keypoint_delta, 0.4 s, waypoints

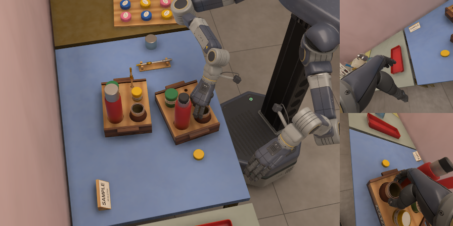R 157 1559 1038, 0 100 0, -52 0 -86, 53, tips 15 12 125, 24 80 125, 6 80 125, -10 43 56, -22 42 51. L 330 1396 709, 0 100 0, 87 0 49, 96, tips 15 12 123, 21 -106 124, 4 -106 125, -13 -107 122, -28 -104 102. Base. Camera 1657, 1 84 55, 100 -1 0

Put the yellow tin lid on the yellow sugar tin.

R510481491509500516492500486t500491500i499510500m500510500r500498507l501498506 L500500500 B500500500
